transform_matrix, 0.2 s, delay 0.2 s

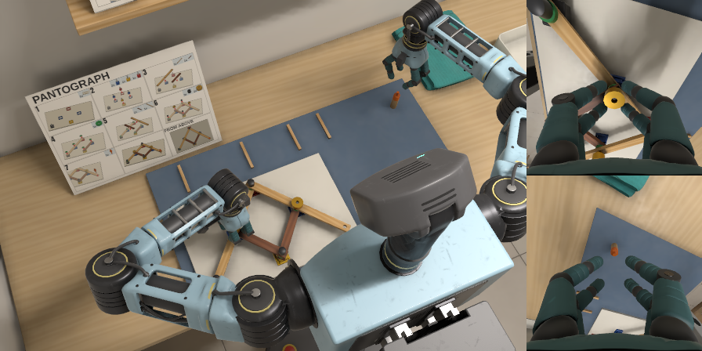R 559 -363 978, -1 0 -100, -91 -41 1, 28, tips 19 -22 131, 19 23 131, -19 23 131, -19 -23 131. L 368 190 900, 0 0 -100, 98 21 0, 19, tips 18 17 131, 19 -17 131, -19 -18 131, -19 18 131. Base. Camera -139 309 2242, 41 -16 -90, -39 -92 -1
right matrix: 0.405 -0.914 -0.011 0.559 -0.914 -0.405 0.001 -0.363 -0.005 0.009 -1.000 0.978; gripper: 0.028; thumb: 0.019 -0.022 0.131; index: 0.019 0.023 0.131; middle: -0.019 0.023 0.131; ring: -0.019 -0.023 0.131
left matrix: -0.211 0.978 -0.003 0.368 0.978 0.211 -0.001 0.190 0.000 -0.003 -1.000 0.900; gripper: 0.019; thumb: 0.018 0.017 0.131; index: 0.019 -0.017 0.131; middle: -0.019 -0.018 0.131; ring: -0.019 0.018 0.131
base: 0.000 0.000 0.000

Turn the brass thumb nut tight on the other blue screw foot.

right matrix: 0.405 -0.914 -0.010 0.559 -0.914 -0.406 0.001 -0.363 -0.005 0.009 -1.000 0.978; gripper: 0.029; index: 0.019 0.022 0.131; ring: -0.019 -0.022 0.131
left matrix: -0.955 0.298 0.000 0.368 0.298 0.955 -0.003 0.190 -0.001 -0.003 -1.000 0.900; gripper: 0.018
